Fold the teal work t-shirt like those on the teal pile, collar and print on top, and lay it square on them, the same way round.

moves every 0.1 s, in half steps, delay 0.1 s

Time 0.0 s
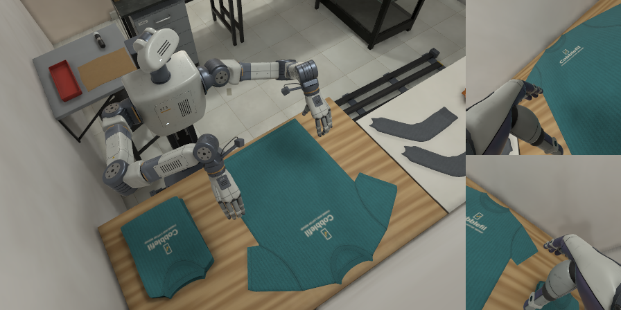C560 R478752350500600500547500412096t515488623i521606624m504606625r487607622l472604602e388733363 L557775438500600500453500588096t515512623i521394624m504394625r487393622l472396602e537782519

hold
B500503500
B500512500
B500525500
B500537500
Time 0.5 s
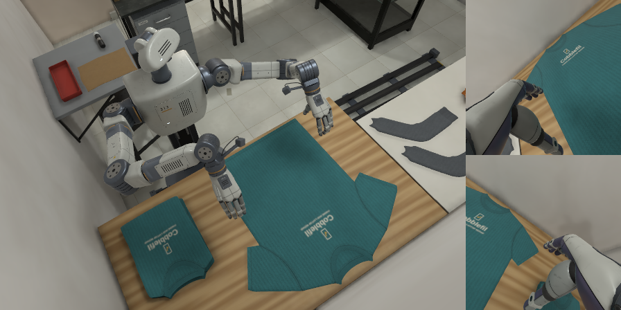C560 R480752351501600500547500412096t515488623i521606624m504606625r487607622l472604602e390733364 L559775439500600500453500588096t515512623i521394624m504394625r487393622l472396602e539782520

B500547500
B500555500
B500560500
B500564500
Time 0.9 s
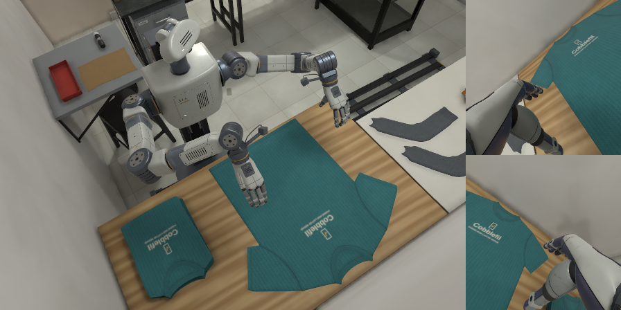C560 R500752361500600500547500412096t515488623i521606624m504606625r487607622l472604602e407733373 L579775449500600500453500588096t515512623i521394624m504394625r487393622l472396602e555782529

B500564500
B500563500
B500559500
B500552500
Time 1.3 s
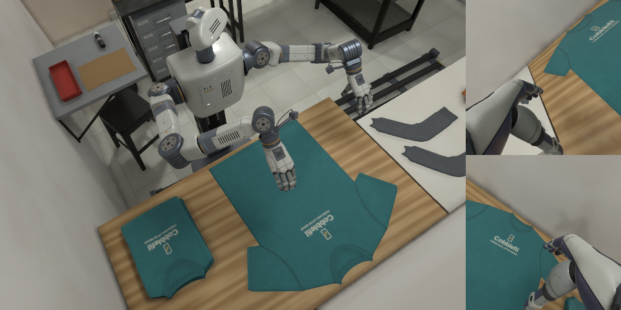C560 R525752375500600500547500412096t515488623i521606624m504606625r487607622l472604602e431733386 L604776463500600500453500588096t515512623i521394624m504394625r487393622l472396602e580782543

B500544500
B500533500
B500522500
B500510500
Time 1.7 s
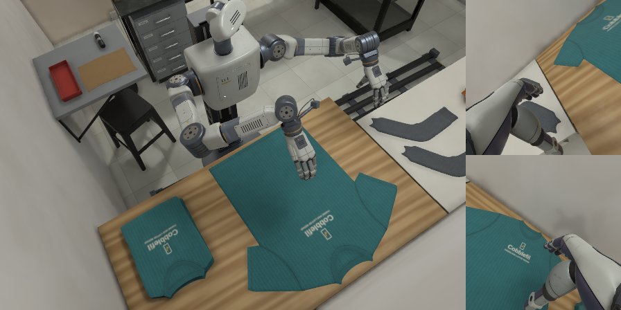C560 R540752383500600500547500412096t515488623i521606624m504606625r487607622l472604602e449733396 L620776471500600500453500588096t515512623i521394624m504394625r487393622l472396602e597782552

hold
hold
hold
hold
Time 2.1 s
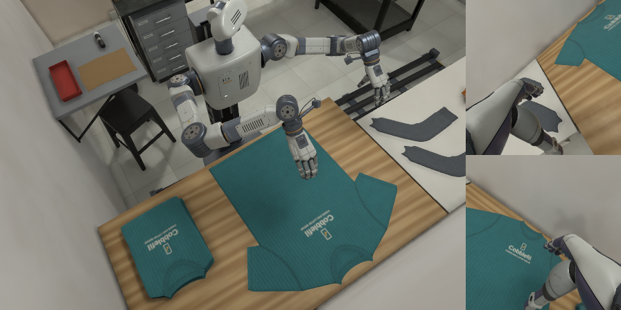C560 R540752383500600500547500412096t515488623i521606624m504606625r487607622l472604602e451733397 L620775471500600500453500588096t515512623i521394624m504394625r487393622l472396602e599782553

hold
hold
hold
R489514492t500503501i500497501m500496500r500497500l500498501 L492508486t500497501i500503501m500504500r500504500l500502501
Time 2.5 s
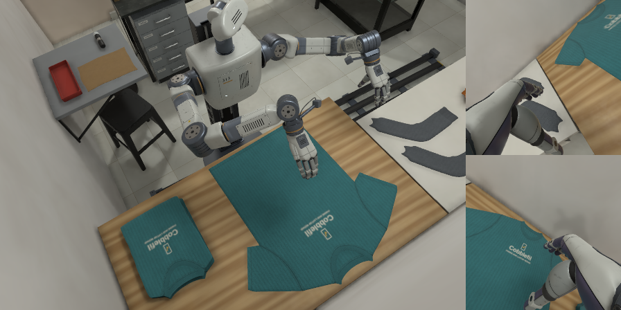C560 R541752383500600500547500412096t515488623i521606624m504606625r487607622l472604602e451733397 L620776472500600500453500588096t515512623i521394624m504394625r487393622l472396602e600782553

R482528487t500512501i500488501m500488500r500488500l500491505 L488518474t500489501i500512501m500512500r500512500l500509505
R475540479m500488500r500488500l500492504 L484526463t500488501m500512500r500512500
R472542477500498500500t500513500i500488500m500488500r500489500l500493503 L481528458500498500500t500487500i500512500m500512500r500512500
R468548474t500507500i500495500m500495500r500494500l501494503 L478532455i500505500m500505500r500506500l501507503
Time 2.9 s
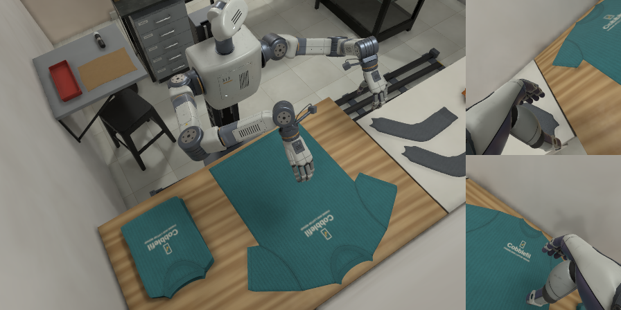C560 R537758381500600500548500412080t515499624i521594626m504595625r488595622l472596607e447736395 L618779466500600500453500588081t515501625i521406626m504405625r488405622l472404607e600782552

R464552473t500511501i500494501m500496500r500493500l500495502 L476534451t500489501i500506501m500504500r500507500l501506502
R463558471t500504500i500496500m500496500r500496500 L475538447500498500500t500496500i500504500m500504500l500504501
R461562467500498500500t500513500i500495500r500496500 L474540442t500486500i500505500l500502501
R457564466t502527496i500487499m500493499 L473542438t501473496i500512499m500507499
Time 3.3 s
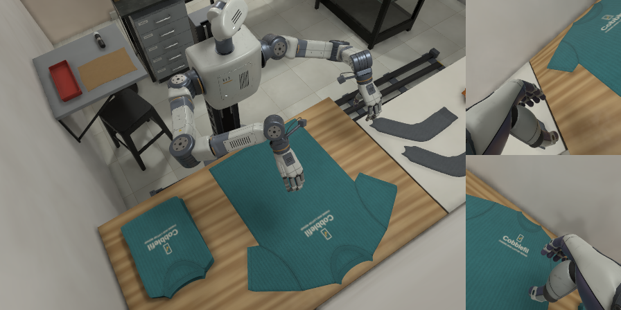C560 R530769375500600499548499412064t515508625i521587626m504589625r488588622l472590609e438742392 L612787456500600500451500587065t515492625i521413626m504411625r488412622l473410609e601784546

R453566465502498500500t500504500i500499500m500498500r500499500 L471544436t500497500i500501500m500502500
R453568465t500490500i500503500 L471546436500498500500t500511500i500497500
R454570463500498500500i500507500 L471548436
R454570463 L469548434498498500500
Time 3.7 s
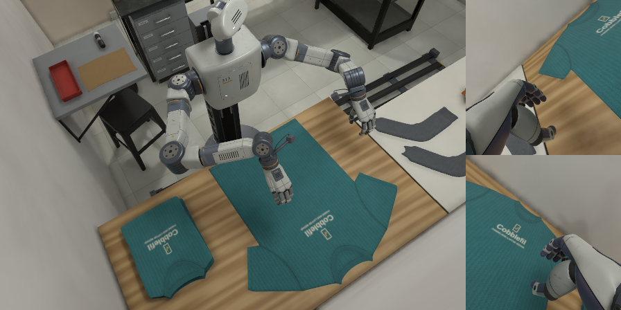C560 R520783368500600500550500413056t515514625i521585626m504586625r488587622l472589609e427750390 L606796443500600501450499587057t515487625i521415626m504414625r488413622l473410609e600790536

R454570463500498500500 L469546434498498500500
R456568464 L471544436
R456568464500498500500 L471546436500498500500
R457566466 L471544438
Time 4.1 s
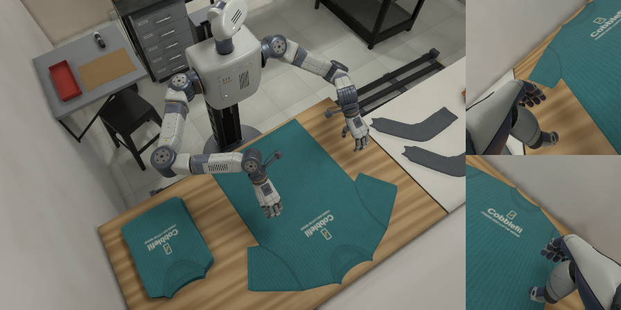C560 R510798361500600500551500414063t515508624i521586626m504586625r488587622l472589609e416757390 L599806429500600500449500586064t515493624i521413626m504414625r488413622l473411609e597797524

R457564468500498500500 L472542440500498498500
R461558471 L475540445
R463554471 L477536449498498500500
R466550474 L478532453
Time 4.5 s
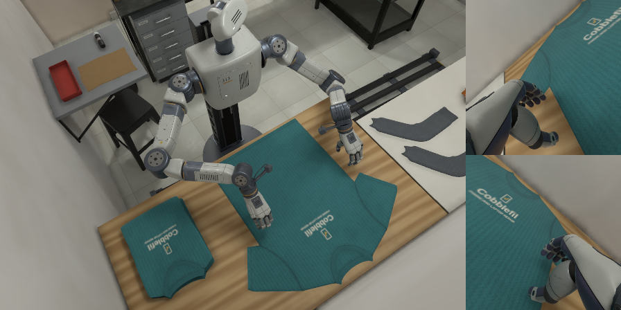C560 R502810354500600500552500415063t515508624i521586626m504586625r488587622l472589609e408763392 L594814417500600501448500586064t515493624i521413626m504414625r488413622l473411609e592802513

R470546476500498500500 L479530458500498500500
R475540479 L482526462
R479534482 L485522469
R488520490 L493512482
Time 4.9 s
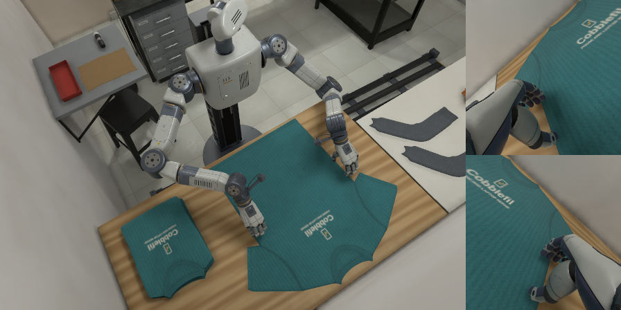C560 R496820350500600500553500415063t515508624i521586626m504586625r488587622l472589609e403767393 L589820409500600501447500585064t515493624i521413626m504414625r488413622l473411609e588805506

R494506497 L497506493
hold
hold
hold
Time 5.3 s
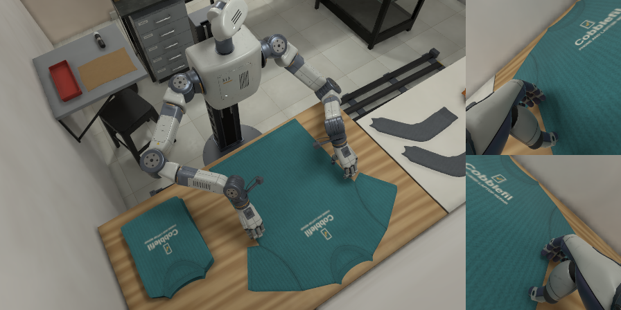C560 R494821349500600500553500415063t515508624i521586626m504586625r488587622l472589609e402768394 L589821407500600500447500585064t515493624i521413626m504414625r488413622l473411609e587805504

R500504500 L500504500
R500508500 L500508500
R500512500 L500512500
R500514500 L500514500
R500516500 L500516500
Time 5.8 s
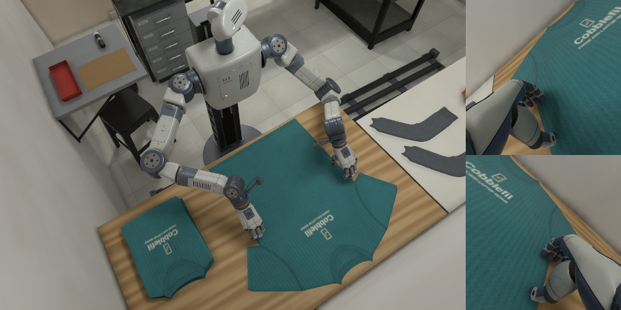C560 R494823349500600500553500415063t515508624i521586626m504586625r488587622l472589609e402768394 L589823407500600500447500585064t515493624i521413626m504414625r488413622l473411609e587806504

R500516500 L500514500
R500514500 L500514500
R500512500 L500512500
hold
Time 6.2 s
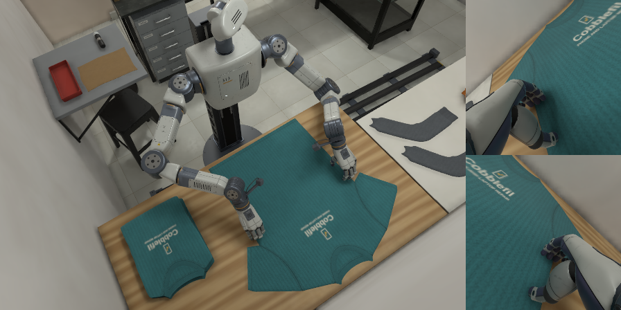C560 R494825349500600500553500415064t515507624i521586626m504586625r488587622l472589609e402770394 L589825407500600500447500585064t515493624i521414626m504414625r488413622l473411609e586807505

Rt500499500
hold
Rm500501500 Lm500499500
hold
Rt500505500i500496500m500495500r500495500l500497500 Lt500494500i500504500m500505500r500505500l500504500
R500508500500500500500 L502508500500500500500
Ri500495500r500495500l500497500 Lr500505500l500504500
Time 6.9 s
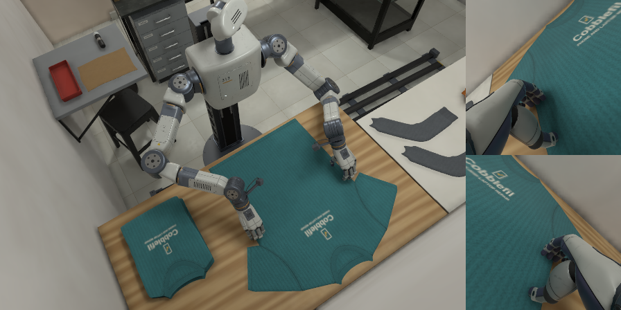C560 R494825349500600500552499415063t515508624i521586625m504586625r488586622l472588609e402770394 L588826407501600500447501585064t515493624i521413626m504414625r488414622l473412609e586807505

Rt500505500i500495500m500495500r500495500l500496500 L500508500500500500500t500495500i500504500m500505500r500505500l500504500
R498508500500500500500i500495500m500495500r500495500l500496500 Lt500495500i500504500m500505500r500505500l500505500
Rt500505500i500495500r500495500l500496500 Li500505500m500505500r500505500
Rt500505500i500495500m500495500r500495500l500496500 Lt500495500i500505500m500505500r500505500l500504500
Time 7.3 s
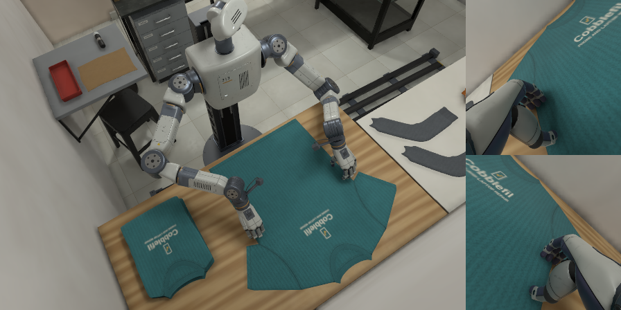C560 R494825349501600499553499415055t515510624i521581625m504580625r488579622l472583610e402770394 L588826407501600499447501585056t515490624i521418626m504420625r488420622l473418609e586807506

R500508498t500505500i500495500m500495500r500495500l500496500 Lt500495500i500505500m500505500r500505500l500504500
Rt500505500i500495500r500495500l500496500 Lt500495500i500505500m500505500r500505500l500504500
Rt501500500i500495500m500495500r500495500l500496500 Lt500500501i500505500m500505500r500505500l500504500
Rt500499500i500495500m500495500r500495500l500496500 Lt500501500i500506500m500505500r500505500l500504500
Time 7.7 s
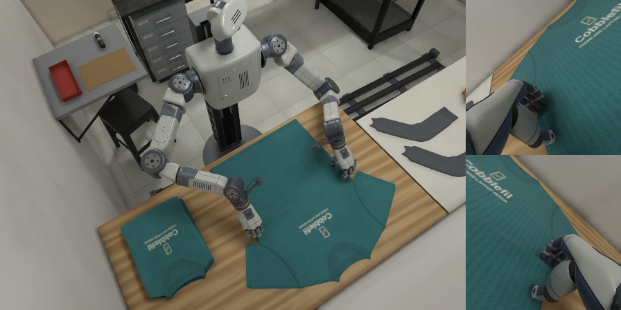C560 R494825349501600499553499415048t515512624i521576626m504575625r488573622l472578609e401770394 L588825407501600499447501585049t515487624i521422626m504426625r488426622l473423609e586807506

Ri500494500m500495500r500495500l500496500 Li500506500m500505500r500505500l500504500
Ri500494500m500495500r500495500l500496500 Li500506500m500505500r500505500l500504500
Ri500494500m500495500r500495500l500496500 Li500506500m500505500r500505500l500505500
Ri500494500m500495500r500495500l500495500 Li500506500m500505500r500505500l500505500
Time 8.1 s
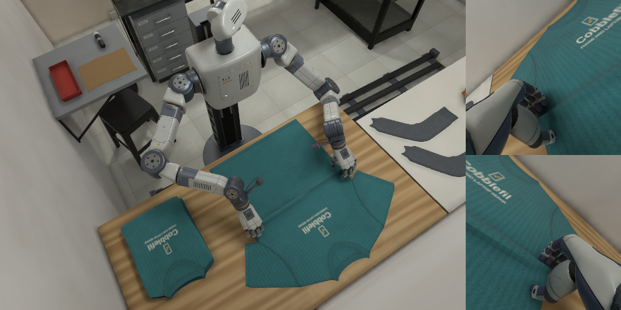C560 R495825349501600499553499415043t515511624i521570626m504570625r488567622l472573609e401770394 L589825407501600499447501585044t515488624i521427626m504431625r488433622l473428609e586807506

Ri500494500m500495500r500495500l500495500 Li500507500m500505500r500505500l500505500
Ri500494500m500495500r500495500l500495500 Li500507499m500505500r500505500l500505500
Ri500493500m500495500r500495500l500494500 Li500507499m500505500r500505500l500505500
Ri500493499m500495500r500495500l500494500 Li500507500m500505500r500505500l500505500
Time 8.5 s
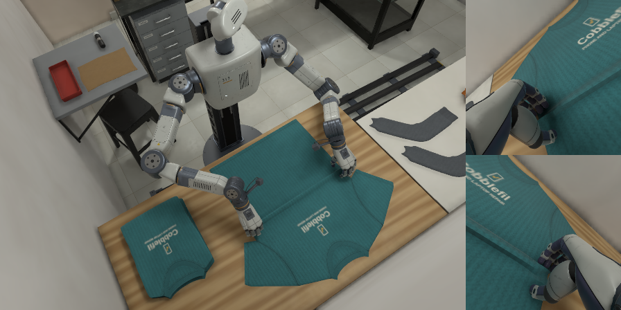C560 R495825349501600499553498415038t515511624i521564626m504564625r488561622l472567610e401770394 L589825407501600499447502585038t515488624i521434626m504437625r488439622l472434609e586807506

Ri500493499m500495500r500495500l500494500 Li500505500m500505500r500505500l500505500
Ri500493499m500495500r500494500l501494500 Li500505500m500505500r500505500l500506500
Rm500495500r500494500l501494500 Li500507499m500505500r500505500l500506500
Ri500495500m500495500r500494500l500494500 Lm500505500r500505500l500506500
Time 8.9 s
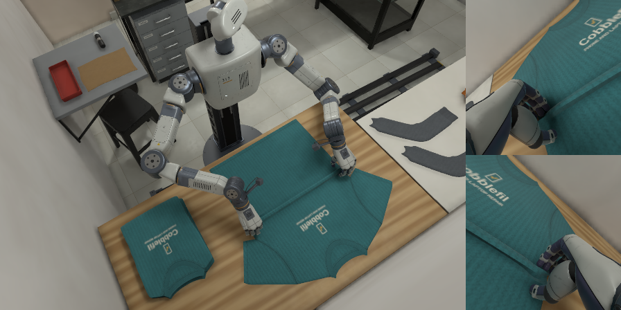C560 R495825349501600499553498415031t515511624i521557625m504558625r488555622l472560610e401770394 L589825407501600499447502585032t515488624i521440626m504443625r488445622l472440609e586807506

Ri500495500m500495500r500494500l500494500 Li500506500m500505500r500505500l500506500
Ri500495500m500495500l500494500 Li500505500m500505500r500506500l500506500
Ri500494499m500495500l500494500 Li500505500m500505500l500505500
Ri500495499m500495500 L500508500i500506499m500504500
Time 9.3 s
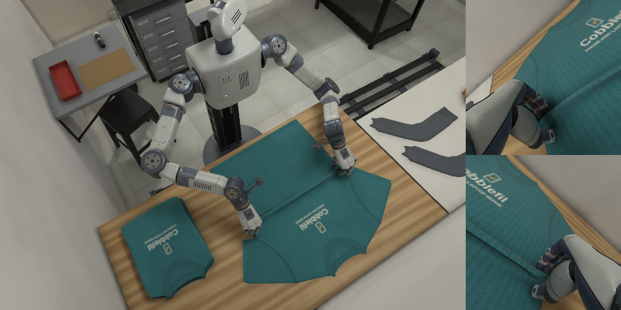C560 R495825349501600499553499415025t515511624i521552626m504552625r488548622l472553610e401770394 L589825407501600499447501585025t515488624i521446626m504449625r488451622l472448610e586807506

Rt501517499i500495498m500498499 Li500506499
Rt502534494i499488495m500495497 Lt501476497i499508497m500504498
Rt504548485i498481490m501491494 Lt503460491i498515493m501507496
Rt505544482i497482490m501488495 Lt505449482i497520489m501511494
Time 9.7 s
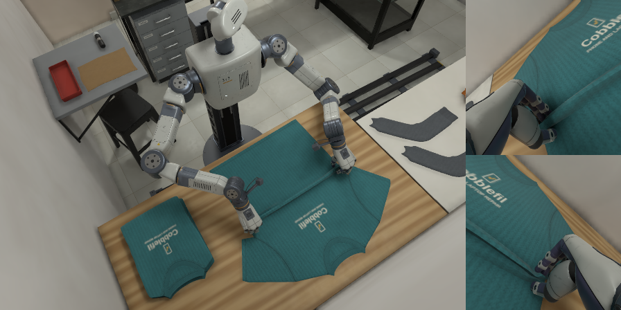C560 R494825349501600499553499415009t515522624i521544623m504547624r488547622l472549610e402770394 L589826407501600499447501585017t515486624i521454624m504454625r488454622l472451610e586807506

R500508498t505540482 Lt505460483i498517490
Rt505540482i497481489
Rt505541481m501490494 Lt504461482
hold
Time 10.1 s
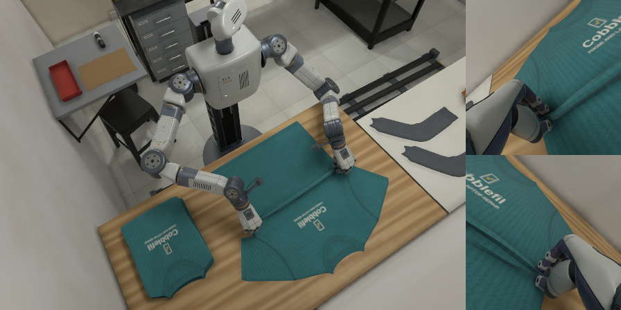C560 R494825349501600499553499415002t515528624i521544624m504545625r488547622l472549610e402770394 L588826407501600499447501585000t516470623i521455624m505457624r488454622l472451610e586807506

Rt505541481
R500500498e500496502 L502498498t505462481e500494502
R500484498e500482502 L502482498e500478502
R500466498e500466502 L502464498e500462502
R500448500e498452500 L500448502e500454500
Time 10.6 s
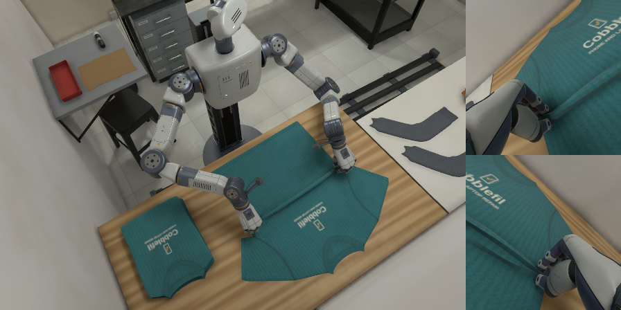C560 R494824349500600499553499415002t515529624i521546624m505546625r488547622l472549610e401768394 L589824407501600500447501585000t516469623i521454624m505456624r488454622l472451610e586806506

R500442502e498450500 L498442502e502452498
R500448500e498452500 L500448500e502454498
R500458500e500458500 L500458500e500458500
R500460500e500458500 L500462500e500458502
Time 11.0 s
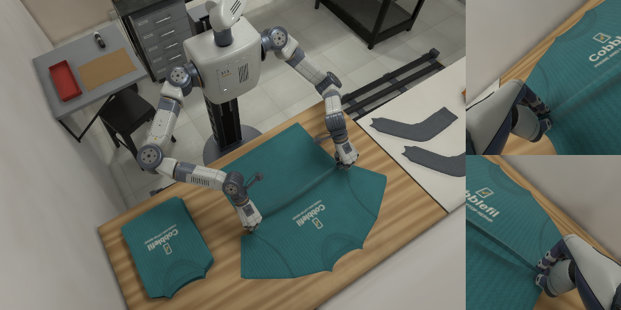C560 R494813349501600499553499415002t515530624i521546624m505547625r488547622l472549610e401759394 L589813407501600499447501585000t516469623i521454624m505456624r488454622l472451610e586796505

R500458500e500458500 L500458500e500456500
R500456500e500456500 L500456500e500456500
R500464500e500460500 L500462500e500460502
R500474500e500466500 L500476500e497466506
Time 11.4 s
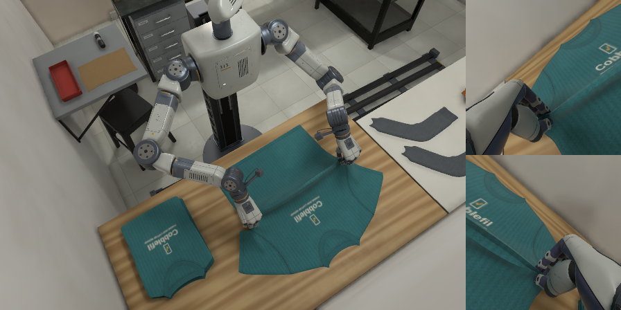C560 R494805349501600499553499415002t515530624i521546624m505547625r488547622l472549610e401750394 L589805407501600499447501585000t516469623i521454624m505456624r488454622l472451610e586787505

hold
hold
L500500500
hold
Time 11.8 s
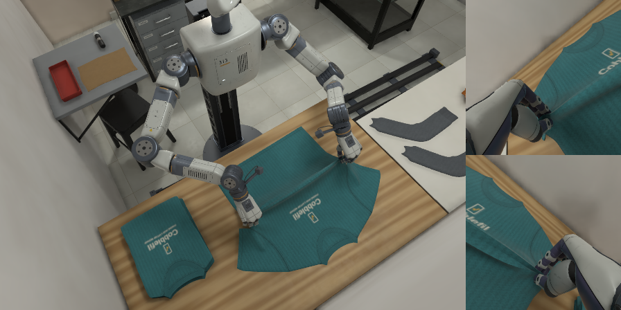C560 R494802349501600499553499415002t515530624i521546624m505547625r488547622l472549610e402746394 L589802407501600499447501585000t516469623i521454624m505456624r488454622l472451610e586783506

hold
hold
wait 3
R500498498 L502498498
R503488492 L505488493498500500500
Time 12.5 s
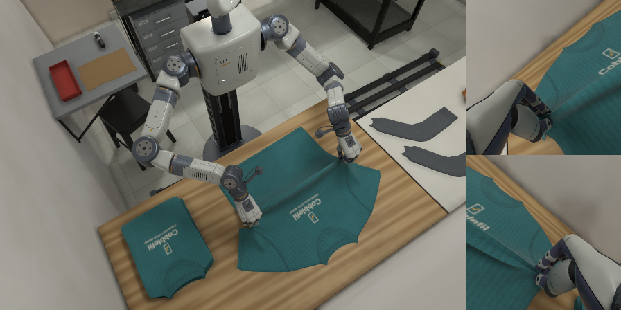C560 R495801349501600499553499415002t515530624i521546624m505547625r488547622l472549610e401746394 L589801407501600499447501585000t516469623i521454624m505456624r488454622l472451610e586783506

R508478487498500498500 L508478487496500497500
R511470482496500497500 L511470482496500497500
R514466478494500497500 L514466480496500497500
R516460477494500497500 L516460477494500497500
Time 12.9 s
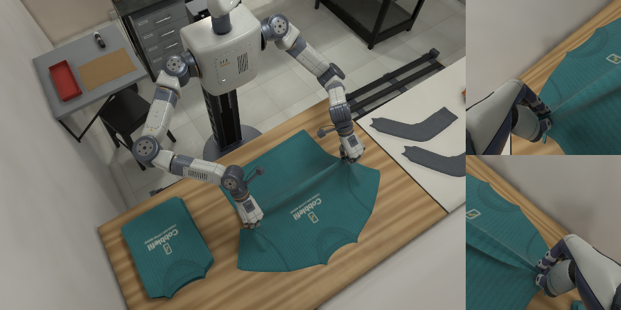C560 R496797346502600497553497415002t515530624i521546624m505547625r488547622l472549610e403744394 L591797404502600497447503585000t516469623i521454624m505456624r488454622l472451610e586781504

R516458477494500497500 L517458475494500497500
R519452473493500495500 L517454473493500495500
R519452471493500495500 L519450471493500495500
R520448467493500495500 L522448469493500495500
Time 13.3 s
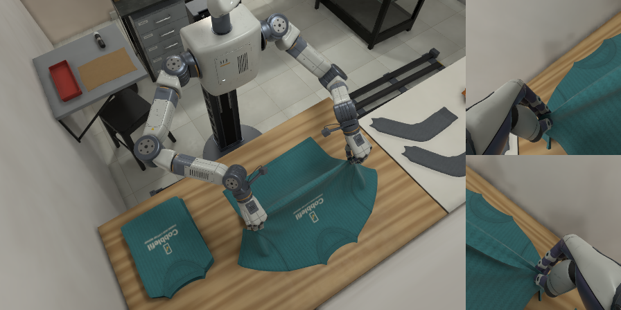C560 R500788340505600493552491415002t515530624i521546624m505547625r488547622l472549610e406742393 L594788399505600493448509585000t516469623i521454624m505456624r488454622l472451610e587778499

R522446467492500497500 L522444467493500495500
R522444465493500495500 L522444465493500495500
R522440465493500495500 L522442465493500495500
R523440463493500495500 L522440465493500495500
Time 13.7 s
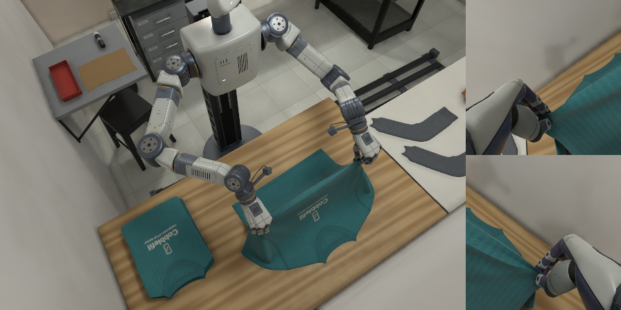C560 R504776333508599488552485416002t515530624i521546624m505547625r488547622l472549610e410738391 L599776391508599488448515584000t516469623i521454624m505456624r488454622l472451610e587772492

R523440463491500494500 L523440463491500494500
R525440464491500494500 L525440464491500494500
R525438464491500494500 L525438464491500494500
R525438464491500494500 L525438464493500495500
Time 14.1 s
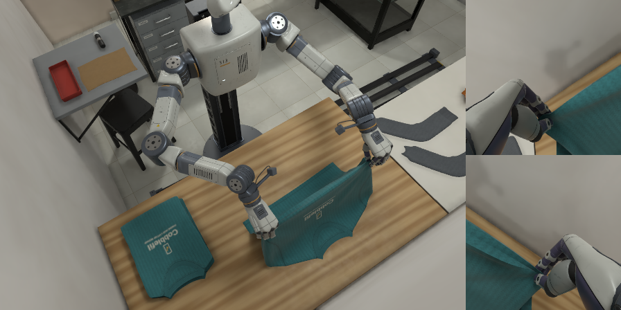C560 R509764325511598482552479417002t515530624i521546624m505547625r488547622l472549610e416734390 L603764383512598482449521583000t516469623i521454624m505456624r488454622l472451610e587765485

R522442465493500495500 L524442466493500495500
R522444465492500497500 L522444465491500494500
R522446467492500497500 L522444467491500494500
R522446467491500494500 L520446469493500495500
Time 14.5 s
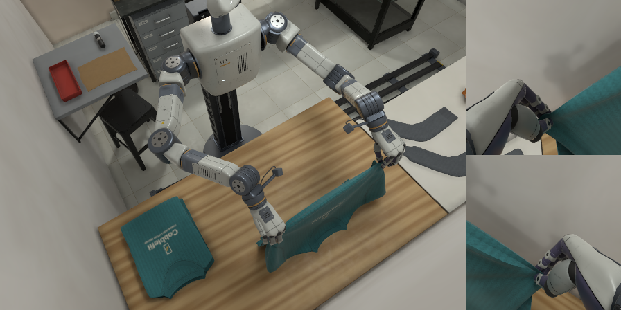C560 R514752317514596477551473418001t515530624i521547624m505547625r488547622l472549610e423729390 L608752376515596477449528582000t516469623i521454624m505456624r488454622l472451610e586757478

R520450469493500495500 L519450471492500497500
R517452473493500495500 L519454473492500497500
R517456475492500497500 L517456473493500495500
R516460477494502497500 L516458477495500495500
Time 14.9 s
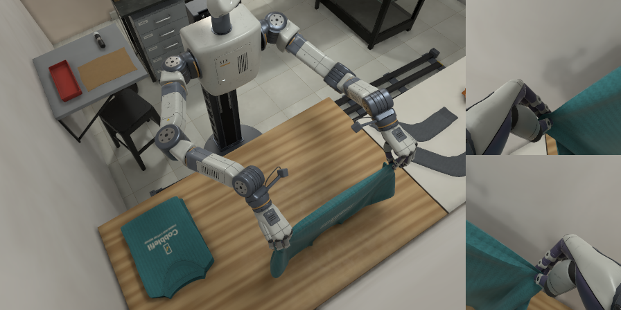C560 R518742311518594472550467420001t515530624i521547624m505547626r488547622l472549610e431724390 L612742369517594472450533580000t516469623i521454624m505456624r488454622l472451610e585749472

R514462478494500497500 L514462478494500497500
R514466480494500497500 L513468482494500497500
R511470482 L511472484
R506484491498500498500 L506482489
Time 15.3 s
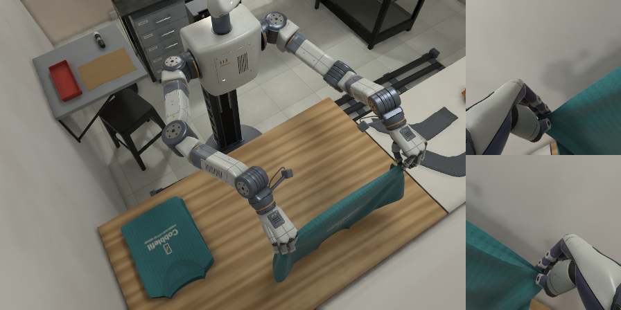C560 R521734306519593469549463421001t515531624i521547625m505547626r488547622l472549610e437720391 L615734364519593469451537579000t516469623i521454624m505456624r488454622l472451610e583743469

hold
R498498500
L500498502
hold
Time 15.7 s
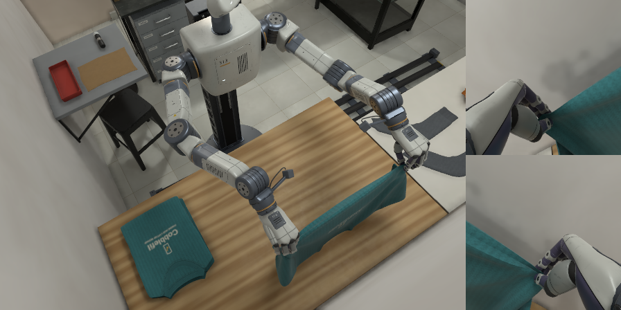C560 R522733305520593469549463421001t515531624i521547625m505547626r488547622l472549610e439719392 L616733363520593468451537579000t516469623i521454624m505456624r488454622l472451610e582740467

hold
R500500500
hold
hold
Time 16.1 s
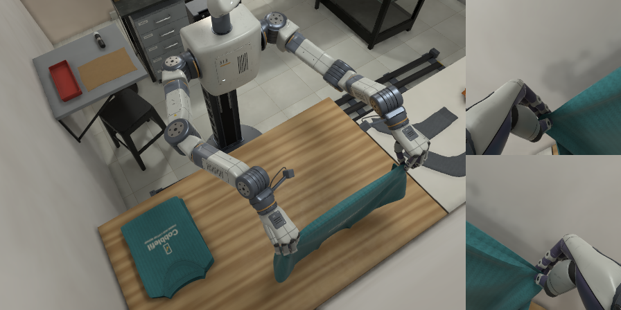C560 R522733305520593468549463421001t515531624i521547625m505547626r488547622l472549610e440719392 L616733364520593468451537579000t516469623i521454624m505456624r488454622l472451610e582740467

hold
hold
hold
hold
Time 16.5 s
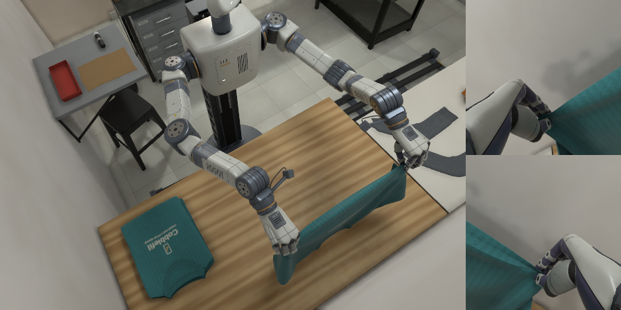C560 R522733305520593468549463421001t515531624i521547625m505547626r488547622l472549610e440719392 L616733364520593468451537579000t516469623i521454624m505456624r488454622l472451610e582740467

hold
hold
hold
hold
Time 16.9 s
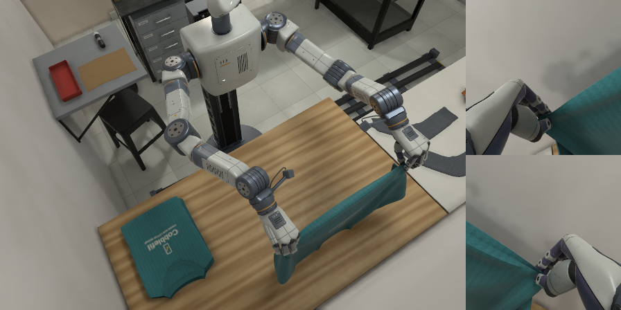C560 R522733305520593468549463421001t515531624i521547625m505547626r488547622l472549610e440719392 L616733364520593468451537579000t516469623i521454624m505456624r488454622l472451610e582740467

hold
hold
hold
hold
R492506509 L494508509
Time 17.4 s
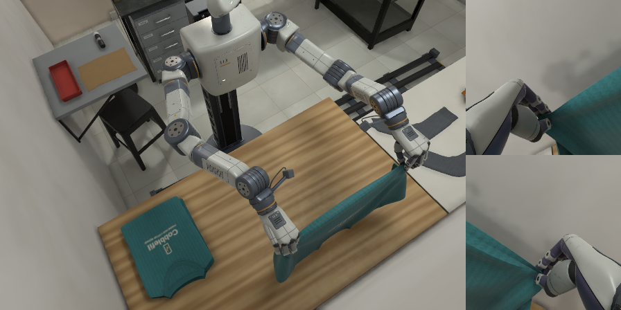C560 R522733305520593468549463421001t515531624i521547625m505547626r488547622l472549610e440719392 L616733364520593468451537579000t516469623i521454624m505456624r488454622l472451610e582740467

R487514516500498500500 L489514518e513522519
R482520521502498498500 L486520524e516530525
R482524523502496498500 L485522526498500498500e515534527
R479526525502496498500 L485528528
